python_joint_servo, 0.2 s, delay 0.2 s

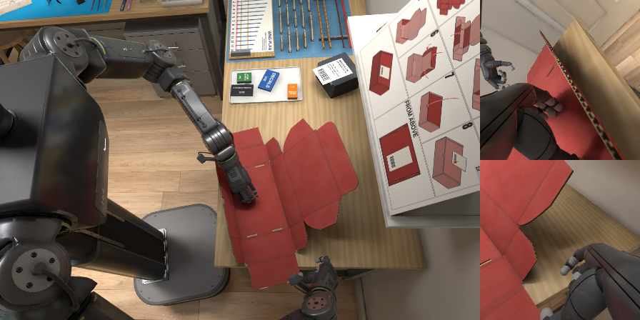R joints 37 43 -52 68 90 -51 -14, 521 -232 853, -33 33 -89, 88 44 -16, 31, tips 13 9 99, 13 70 100, 5 36 60, -8 34 54, -18 33 49. L joints 30 38 -76 103 40 -35 -24, 384 39 815, 26 1 -96, -11 99 -2, 66, tips 13 0 104, 18 -78 106, 3 -79 106, -10 -79 102, -24 -80 90. Torso joints 840. Base. Camera 409 -300 1723, -2 44 -90, 98 -16 -10
right.servo_j([0.638, 0.748, -0.913, 1.191, 1.573, -0.898, -0.253])
right.gripper.move(0.031)
right.move_thumb(0.013, 0.009, 0.099)
right.move_index(0.013, 0.070, 0.100)
right.move_middle(0.005, 0.036, 0.060)
right.move_ring(-0.008, 0.034, 0.054)
right.move_little(-0.018, 0.033, 0.049)
left.servo_j([0.520, 0.667, -1.323, 1.789, 0.690, -0.615, -0.422])
left.gripper.move(0.066)
left.move_thumb(0.013, 0.000, 0.104)
left.move_index(0.018, -0.078, 0.106)
left.move_middle(0.003, -0.079, 0.106)
left.move_ring(-0.010, -0.079, 0.102)
left.move_little(-0.024, -0.080, 0.090)
torso.move(0.840)
base.move(0.000, 0.000, 0.000)

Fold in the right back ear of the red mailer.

right.servo_j([0.725, 0.675, -1.009, 1.134, 1.521, -0.998, 0.083])
right.gripper.move(0.042)
right.move_thumb(0.012, 0.002, 0.099)
right.move_index(0.013, 0.077, 0.099)
right.move_middle(0.005, 0.036, 0.062)
right.move_ring(-0.008, 0.034, 0.055)
left.servo_j([0.519, 0.657, -1.335, 1.755, 0.703, -0.592, -0.440])
left.gripper.move(0.051)
left.move_thumb(0.018, -0.016, 0.105)
left.move_index(0.020, -0.073, 0.107)
left.move_ring(-0.010, -0.080, 0.102)
torso.move(0.839)
